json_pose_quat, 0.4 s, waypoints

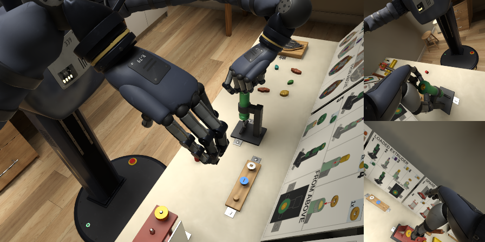R 578 -188 1194, 0 0 -100, 100 0 0, 96, tips 15 -12 123, 21 106 124, 4 106 125, -13 107 122, -28 104 102. L 564 142 989, 1 0 -100, 70 71 0, 21, tips 18 -22 107, 17 -70 109, 7 -45 62, -10 -42 56, -22 -42 51. Camera 736 -403 1489, -41 56 -72, 88 45 -15
{"right": {"position": [0.578, -0.188, 1.194], "rotation": [0.000, -0.707, -0.707, 0.000], "gripper": 0.096, "thumb": [0.015, -0.012, 0.123], "index": [0.021, 0.106, 0.124], "middle": [0.004, 0.106, 0.125], "ring": [-0.013, 0.107, 0.122], "little": [-0.028, 0.104, 0.102]}, "left": {"position": [0.564, 0.142, 0.989], "rotation": [0.004, 0.378, 0.926, -0.001], "gripper": 0.021, "thumb": [0.018, -0.022, 0.107], "index": [0.017, -0.070, 0.109], "middle": [0.007, -0.045, 0.062], "ring": [-0.010, -0.042, 0.056], "little": [-0.022, -0.042, 0.051]}}

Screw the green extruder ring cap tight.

{"left": {"position": [0.564, 0.141, 0.989], "rotation": [-0.001, 0.235, 0.972, -0.001], "gripper": 0.027, "thumb": [0.017, -0.017, 0.107], "index": [0.016, -0.076, 0.107], "middle": [0.007, -0.044, 0.068], "ring": [-0.010, -0.041, 0.060], "little": [-0.022, -0.040, 0.055]}}
